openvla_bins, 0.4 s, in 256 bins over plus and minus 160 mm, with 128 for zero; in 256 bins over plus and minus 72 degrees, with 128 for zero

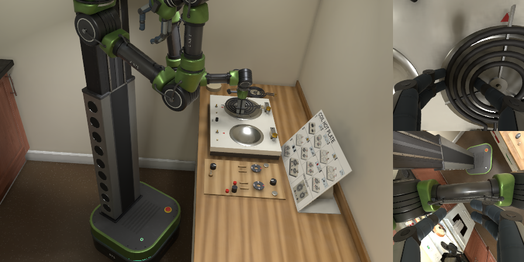R -151 -316 1118, -46 53 72, 72 69 -5, 40, tips 0 -29 145, 12 28 146, -12 28 146. L 241 -111 1938, -6 86 50, 12 -49 86, 42, tips 0 32 145, 12 -28 146, -12 -26 146. Base. Camera 2049, 6 -78 -62

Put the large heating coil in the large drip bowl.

128 128 128 128 128 128 81 128 128 128 128 128 128 128 128 128 128 131 130 128 128 128 54 128 128 128 128 128 128 128 128 128 128 128 128
